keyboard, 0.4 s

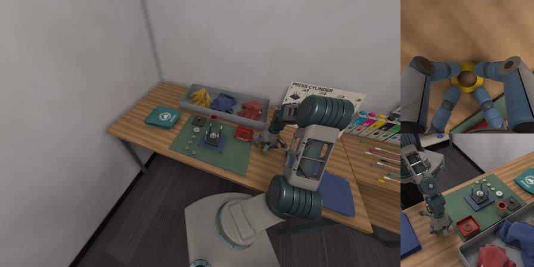R 405 711 490, 0 100 0, -92 0 39, 36, tips 0 -27 157, 27 0 158, 0 28 158, -27 0 157. Base. Camera 733, 0 76 65, 100 0 0

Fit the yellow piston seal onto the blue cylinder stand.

> x8 thumb 0 6 0 index -5 0 0 ring 5 0 0
